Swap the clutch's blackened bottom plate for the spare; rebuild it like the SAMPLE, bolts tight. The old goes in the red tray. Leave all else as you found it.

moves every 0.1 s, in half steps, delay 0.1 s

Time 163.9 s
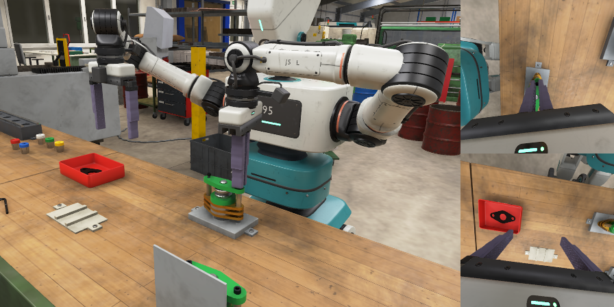C519 R426566476500600500579500439128e420521548 L505582431500600500452500412008e572517397

L501500499499610499500e490524490
L501500499500610500500
L501500499500608500500
L501500499500608500500e493522493
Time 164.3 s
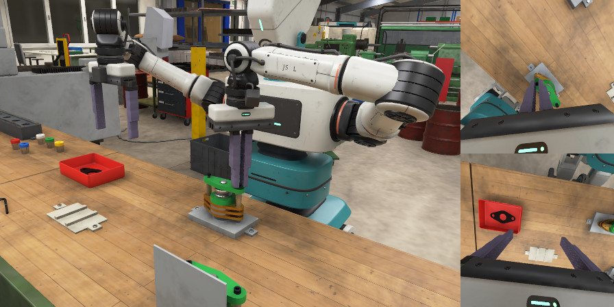C519 R426566476500600500579500439128e420521548 L505582432500600500403500476008e570523394

L501500499500610500500
L500500497500610500500
L500500497500610500500e492522494
L500500497499610501500e494514497
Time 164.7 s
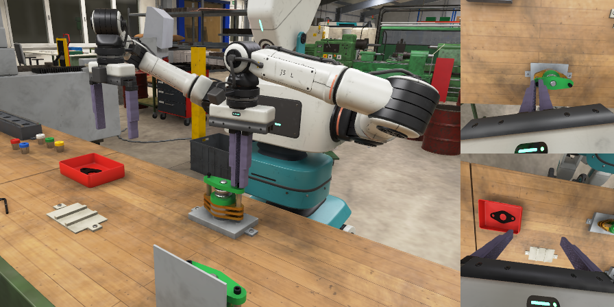C519 R426566476500600500579500439128e420521548 L505582431500600501417500555008e568529392

L500500497499610501500e501496501
L500500497500610500500
L500500497500610500500e493514498
L499500499500606500500
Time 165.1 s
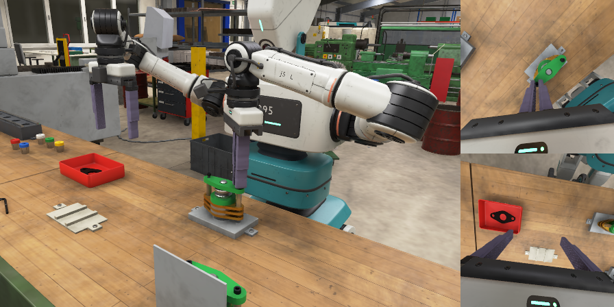C519 R426566477500600500579500439128e420521548 L505582431500600500484500599008e567531392

L500500500499584501500
L500500500499558501511
L500500500500532500500
L500500500500516500500
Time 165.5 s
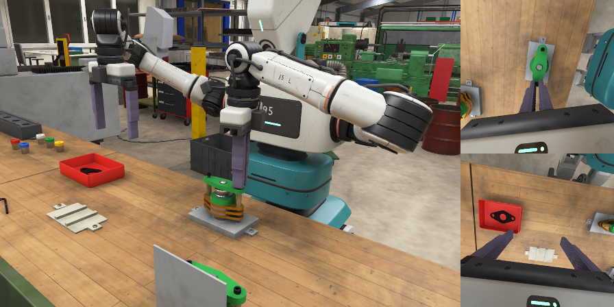C519 R426566476500600500579500439128e420521548 L505582431500600500539500592008e566535391

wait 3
L500500500
hold
hold
L500500500500454500500e506484503
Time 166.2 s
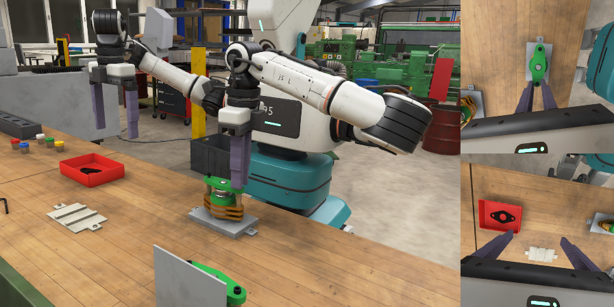C519 R426566476500600500579500439128e420521548 L505582431500600500543500590019e565536391

L500500500500408500500
L500498500500392500500
L500500500500390500500e510474504
L500500500500390500500
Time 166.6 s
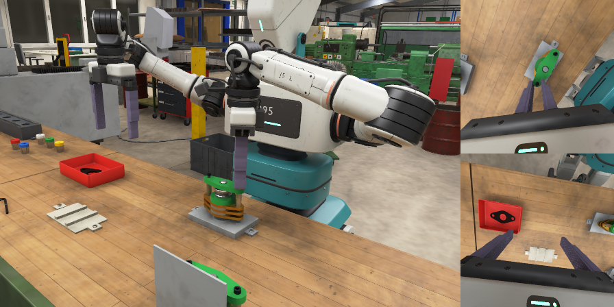C519 R426566476500600500579500439128e420521548 L505582431500600500490500600019e567532392

L500500500500390500500e511474506
L500500500500390500500
R500500500 L500500500500390500500e511472509
L500500500500390500500
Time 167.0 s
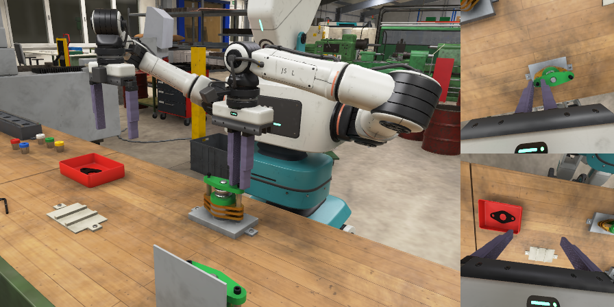C519 R426567476500600500579500439128e420521548 L505582431500600500420500560019e569527393

L500498500500390500500
L500500500500390500500e510472510
L500500500499390501500
L500500500499392501500e510470513
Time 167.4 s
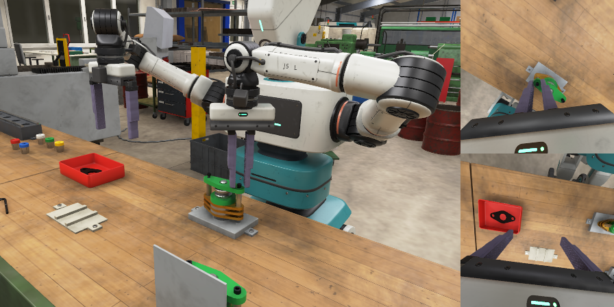C519 R426566476500600500579500439128e420521548 L505582431500600500402500482019e571521395

L500500500500392500500
L500500500500390500500e508468517
L500500500500390500500
L500498500500390500500
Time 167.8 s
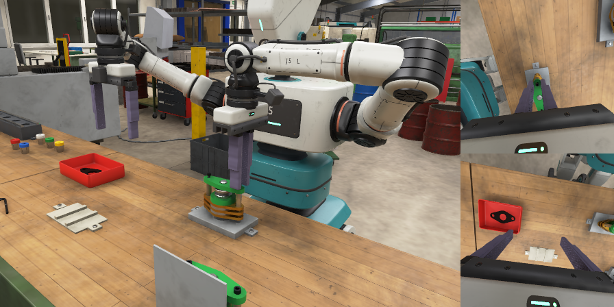C519 R426567476500600500579500439128e420521548 L505582431500600500447500415019e573514398

L500498500500390500500e508468520
L499500501500390500500
L499500501500390500500e508468523
L500500500500390500500
